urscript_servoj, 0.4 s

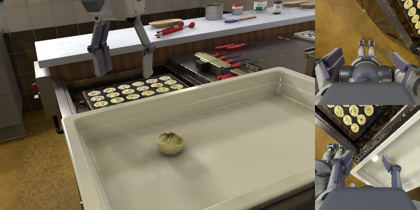R joints 170 -7 -93 89 34 -99 -88, 232 -470 231, 1 1 -100, 0 -100 -1, 80. L joints 170 4 93 68 -37 -113 77, 281 -13 293, 0 0 -100, 0 -100 0, 120. Torso joints 370. Camera -220 -730 394, 83 37 -43, 37 -92 -7
servoj([2.9652, -0.1294, -1.6313, 1.5555, 0.5952, -1.7348, -1.5403]) # right
rq_move(85) # right
servoj([2.9592, 0.0777, 1.6237, 1.1811, -0.6543, -1.9805, 1.3374]) # left
rq_move(0) # left
set_torso([0.370])

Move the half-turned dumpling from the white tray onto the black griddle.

servoj([2.9647, 0.1460, -1.8075, 1.4056, 0.6130, -1.7197, -1.7534]) # right
servoj([2.9573, 0.0775, 1.6228, 1.1815, -0.6546, -1.9806, 1.3369]) # left
